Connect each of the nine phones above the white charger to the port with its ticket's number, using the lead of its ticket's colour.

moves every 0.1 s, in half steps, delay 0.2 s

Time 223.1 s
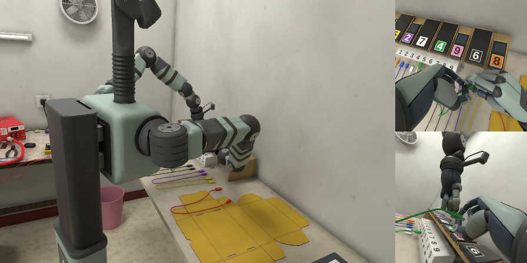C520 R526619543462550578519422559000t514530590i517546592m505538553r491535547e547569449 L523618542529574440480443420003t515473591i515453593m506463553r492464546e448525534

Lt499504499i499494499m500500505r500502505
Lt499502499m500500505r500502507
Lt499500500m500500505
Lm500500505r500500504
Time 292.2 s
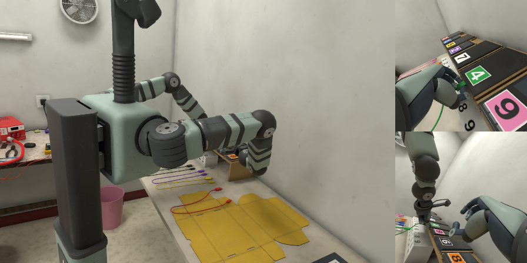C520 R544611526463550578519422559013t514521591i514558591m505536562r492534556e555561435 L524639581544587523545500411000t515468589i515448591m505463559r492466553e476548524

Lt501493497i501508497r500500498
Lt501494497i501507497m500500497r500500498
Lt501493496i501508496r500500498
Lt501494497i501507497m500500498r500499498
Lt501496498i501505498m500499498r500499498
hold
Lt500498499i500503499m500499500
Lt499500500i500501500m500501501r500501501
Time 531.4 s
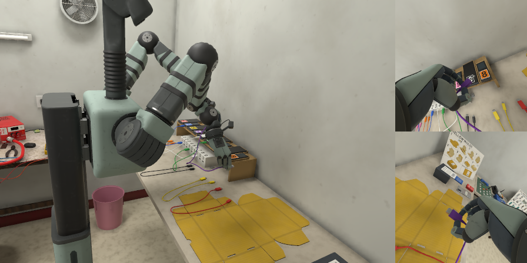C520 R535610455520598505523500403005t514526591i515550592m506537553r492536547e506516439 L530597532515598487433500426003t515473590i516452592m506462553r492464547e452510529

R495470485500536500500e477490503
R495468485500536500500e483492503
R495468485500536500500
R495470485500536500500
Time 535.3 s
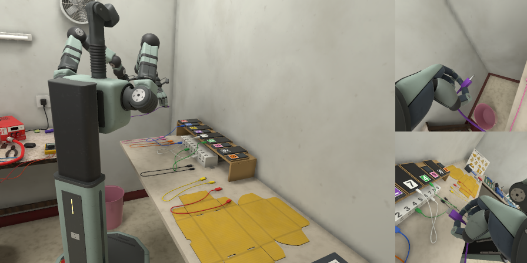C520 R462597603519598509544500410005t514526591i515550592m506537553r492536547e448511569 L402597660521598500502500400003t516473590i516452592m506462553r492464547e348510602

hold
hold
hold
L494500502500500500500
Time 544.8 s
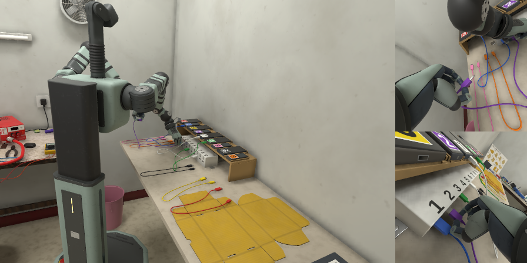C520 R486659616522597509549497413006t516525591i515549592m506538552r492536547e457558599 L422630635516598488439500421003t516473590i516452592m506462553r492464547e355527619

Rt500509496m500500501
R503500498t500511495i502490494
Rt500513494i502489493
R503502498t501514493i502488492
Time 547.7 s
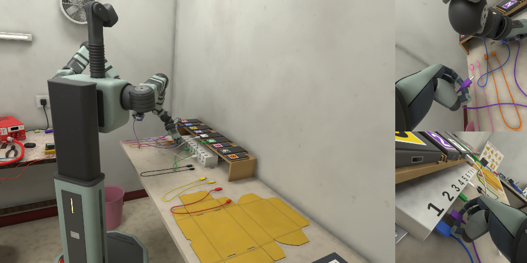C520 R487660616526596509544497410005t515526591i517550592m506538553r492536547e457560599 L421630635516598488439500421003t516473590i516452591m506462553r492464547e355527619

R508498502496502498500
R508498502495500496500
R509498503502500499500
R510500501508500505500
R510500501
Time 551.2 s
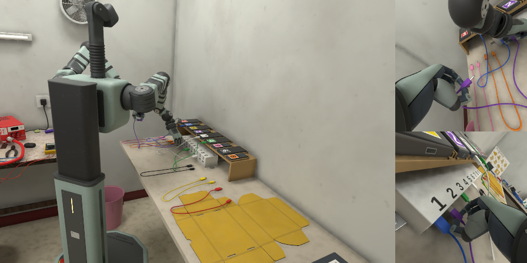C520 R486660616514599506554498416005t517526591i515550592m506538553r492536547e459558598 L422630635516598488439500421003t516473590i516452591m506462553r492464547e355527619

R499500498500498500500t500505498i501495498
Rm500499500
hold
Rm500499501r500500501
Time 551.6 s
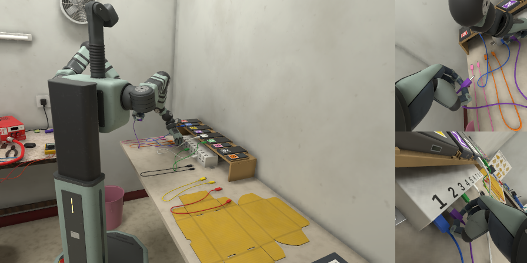C520 R486660615512599505557497418005t516526591i515550591m506538553r492536547e459557598 L422630635516598488439500421003t516473590i516452591m506462553r492464547e355527619

hold
hold
R501498497503502498500
R501498497507506493500
R501498497509506492500
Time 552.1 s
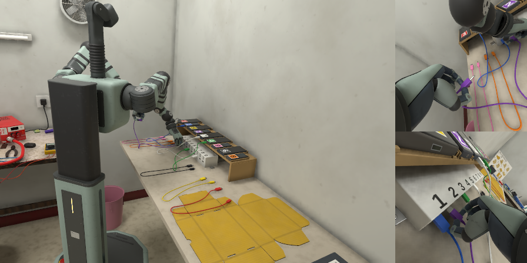C520 R486660615512599505557498418005t516526591i515550592m506537554r492536548e459557598 L422630635516598488439500421003t516473590i516452591m506462553r492464547e355527619

R499498498507506493500t500504498
hold
hold
R501498497
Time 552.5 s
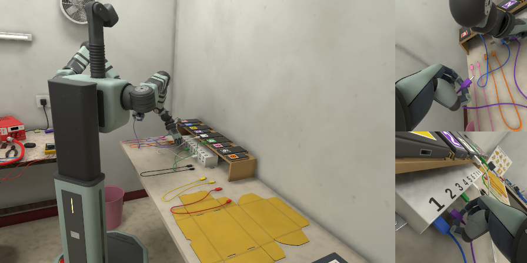C520 R486660615517598510553499415005t516526591i515550592m506537554r492536548e459557598 L422630635516598488439500421003t516473590i516452591m506462553r492464547e355527619

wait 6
R501498497501500497500
R503498498
R503500498
R503500501
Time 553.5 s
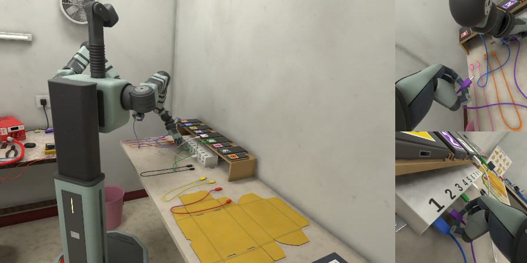C520 R486660615518598510553499415005t516525591i515550592m506537554r492536548e459557598 L422630635516598488439500421003t516473590i516452591m506462553r492464547e355527619

hold
R502498499
R503498498
hold
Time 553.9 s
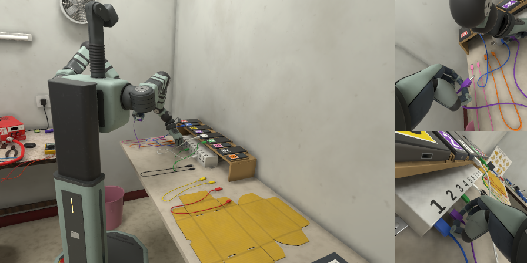C520 R487660616518598510553499415005t516525591i515550592m506537554r492536548e459557598 L422630635516598488439500421003t516473590i516452591m506462553r492464547e355527619

hold
Rt500505498
Rt500506498i501494497
Rt500507497m500501499r500500499
R500500500t500506498
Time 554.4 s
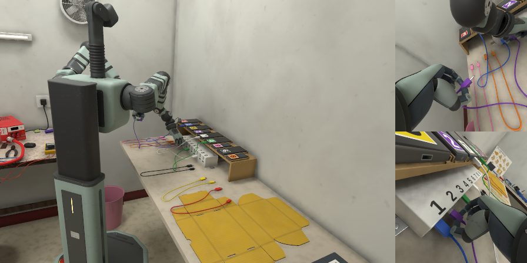C520 R487660616519598510553499415005t515525591i515550592m506537554r492536548e459557598 L422630635516598488439500421003t516473590i516452591m506462553r492464547e355527619

R503500501497502499500t500507497
R503500501496502498500t501509497i502492496
R503500501496502498500t502511496i502490495
R506500501496502498500t502512495i502489494
R507500500500502500500t502513494i502487493
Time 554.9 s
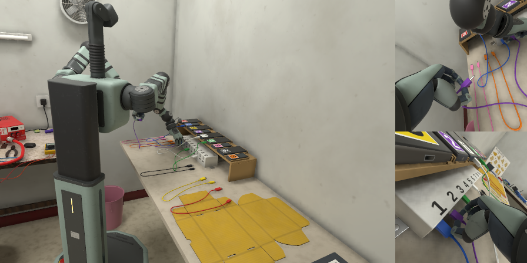C520 R488660616519598508552497415005t514526591i515550592m506538553r492536547e458558599 L422630635516598488439500421003t516473590i516452591m506462553r492464547e355527619

R508500502504502502500t503514493i503486492
R508502502503504501500t503515492i503486491
R509500503499504498500
hold
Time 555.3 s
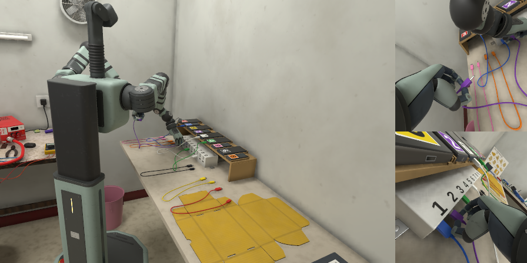C520 R488660616519598508551497414005t513526591i515550592m506538553r492536547e458559599 L421630635516598488439501421003t516473590i516452591m506462553r492464547e355527619

hold
hold
hold
hold
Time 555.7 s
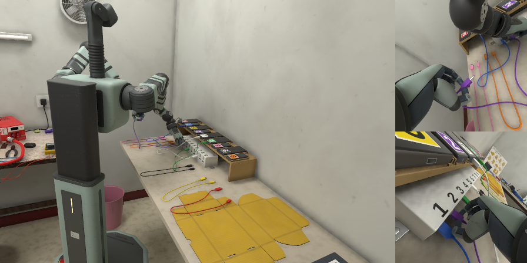C520 R488659616520598507550496414005t513527590i515550592m506538553r492536547e458560599 L421630635516598488439501421003t516473590i516452591m506462553r492464547e355527619

hold
R504502500
hold
R503502498
R502502496t504511495i502489493
Rt501504498i500496498
Rt499500500i500501500
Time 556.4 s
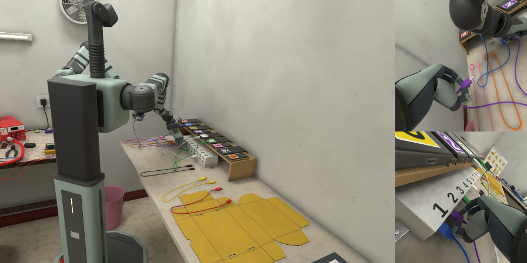C520 R488659616520598507550496414005t513526590i515550592m506538553r492536547e458559599 L421630635516598488439500421003t516473590i516452591m506462553r492464547e355527619

Rt499499500
Rt500499500i500501500
Rt500498500i500501500
Rt501496501i500503500
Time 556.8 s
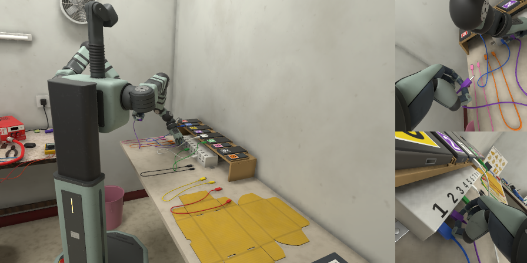C520 R488659616520598507550496414006t512526590i515551592m506538553r492536547e458559599 L422630635516598488439500421003t516473590i516452591m506462553r492464547e355527619

Rt501494500i500504499
Rt501494501
Rt501494501i500501500
Rt501494501
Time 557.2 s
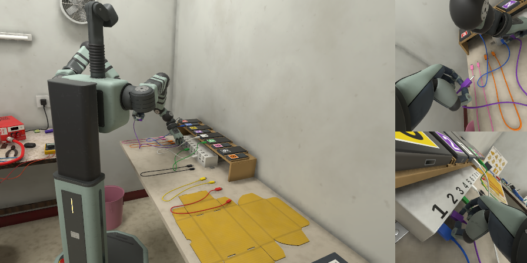C520 R489659616520598507550496413009t512524590i515554592m506538553r492536547e458559599 L422630635516598488439500421003t516473590i516452591m506462553r492464547e355527619

Rt501495501
hold
R496502500506502491500t502496502 Lt502493498
R490502499511504484500
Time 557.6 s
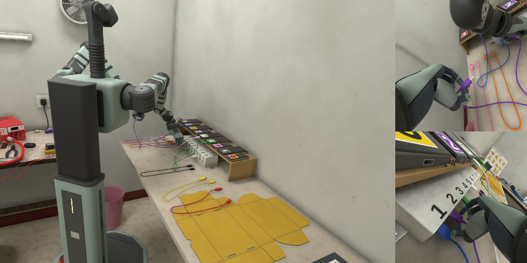C520 R488659615520598507550496413013t511521589i515556592m506538553r492536547e458559599 L422630635516598488439500421003t516473590i516452591m506462553r492464547e355527619

R488502496513504480500
R487500494516504480500
R487500494516504480500t501499501
R487500494514504481500t500501500
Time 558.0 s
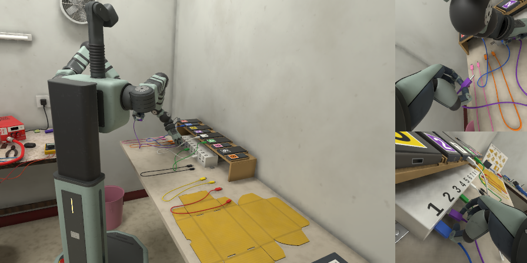C520 R487659616529595514548498412016t513518591i515555592m506538553r492536547e456559599 L422630635516598488439500421003t516473591i516452591m506462553r492464547e355527619

R491502494507504488500t499504499
R495506496t500505499i500501500m500499504r500499503
Rm500500505r500498505
Rt501502500m500500505r500498506
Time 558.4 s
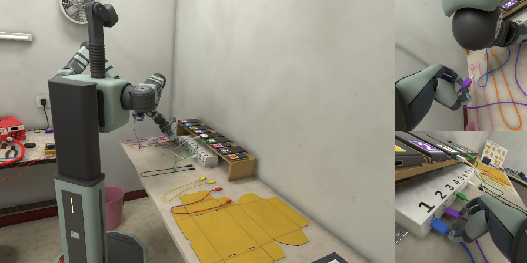C520 R485660615541589521545500411015t513519591i515555592m506538553r492536547e453561600 L422630635516598488439500421003t517473591i516452591m506462553r492464547e355527619

Rt501502500m500500505r500499505
Rr500500504
Rm499499503
Rt501502499
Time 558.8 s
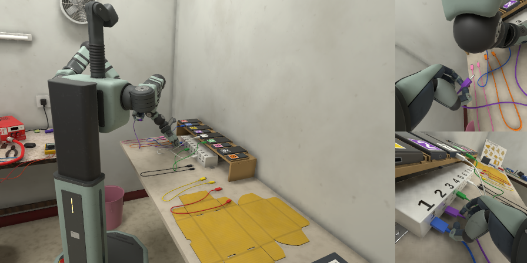C520 R485660615541589521545500411013t514521591i515556592m506538559r492534553e453562600 L422630635516598488439500421003t517473591i516452591m506462553r492464547e355527619

R502500496m500499501
Rm500500501
R502500496
hold
hold
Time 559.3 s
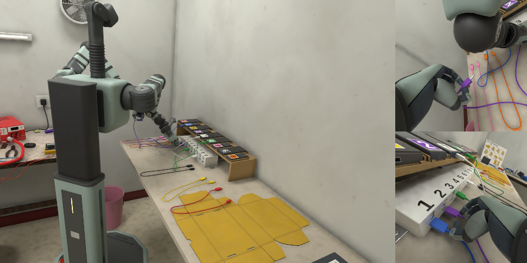C520 R485660615541589521545500411011t514522590i515556592m505536562r492534555e453562600 L422630635516598488439500421003t517473591i516452591m506462553r492464547e355527619

R503500493t501502500i500498499
R503500491t500505500i500494499
R502500492i500495500
Ri500495500
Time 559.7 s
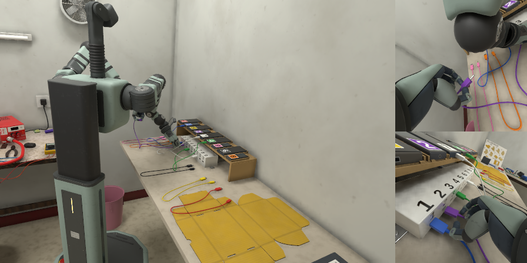C520 R485660615541589521545500411011t515522590i515556592m505537562r492534555e453562600 L422630635516598488439500421003t517473591i516452591m506462553r492464547e355527619

R500498496i500496500
Rt500501500
R500498500t500502500i500498500
R501498502t500502500
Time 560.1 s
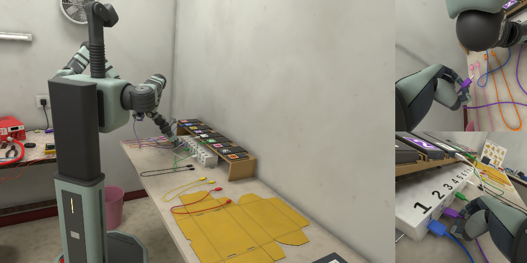C520 R486661614541589521545500411004t515527590i515551592m505537562r492534555e454561600 L422630635516598488439500421003t517473591i516452591m506462553r492464547e355527619

R502498503500502500500t500500499i500498499 Lt500493497
R506498506502506499500t501505497i501493496m500500498r500500498
R508500505502510499500t501506497m500500497
R511498502500510500500t502507498i501493497r500500497
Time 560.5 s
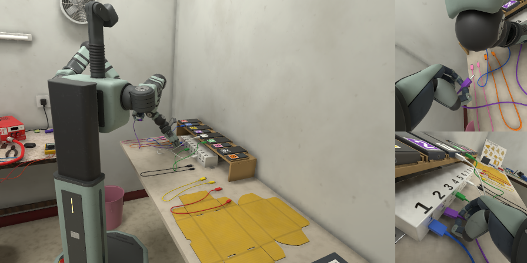C520 R486660614541589520544500410001t514529590i515549592m505537562r492534555e453561600 L422630635516598488439500421003t517473591i516452591m506462553r492464547e355527619

R514498503500508500500t501505498i501494498m500500497
R515500505502508499500r500500498
R516500506502510499500i501494498m500500497r500500498
R514498507502510499500t502503499i501495498r500500498
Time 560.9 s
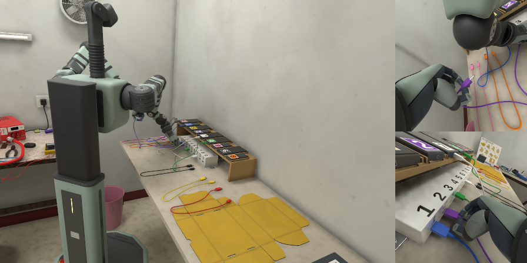C520 R486660615542589518538500408000t514532589i516545590m505537559r492534553e454563600 L421630635516598488439501421003t516473591i516452591m506462553r492464547e355527619

R516496506502508499500t501502500i500497499m500500497r500500498
R519496507502508499500t501501500i500498500r500500498
R519498504t501500500m500501499r500501499
Rt501500501m500500501
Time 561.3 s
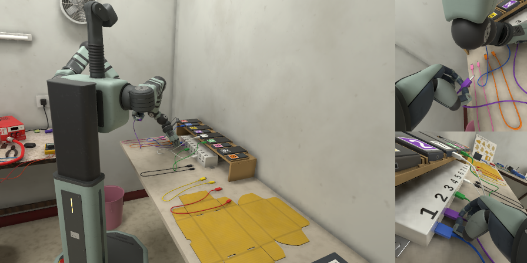C520 R487661616543589515532500405000t514532589i516545590m505537556r492534550e454565600 L421630635516598488439501421003t516473591i516452592m506462553r492464547e355527619

R514496500501494497500t501499501i500499501m500500502r500501501
R509496496501486497500m500500503r500500502
R504498495502484499500m500500503r500500503
R500498496500486500500m500500503
